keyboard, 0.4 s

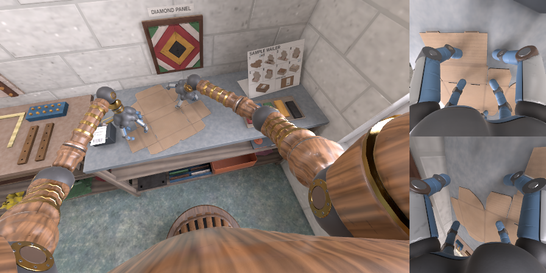R -157 815 808, -37 79 49, -33 38 -86, 159, tips 0 -90 179, 87 -2 179, 0 89 179, -89 0 179. L -416 847 545, 15 99 -4, -96 16 23, 97, tips 0 58 178, 59 0 179, 0 -59 179, -59 0 179. Base. Camera 1693, 0 86 50, 100 0 0

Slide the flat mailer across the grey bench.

R> d11 r3 s14 index 1 1 0 L> d10 r3 s14 z4 thumb 0 2 0
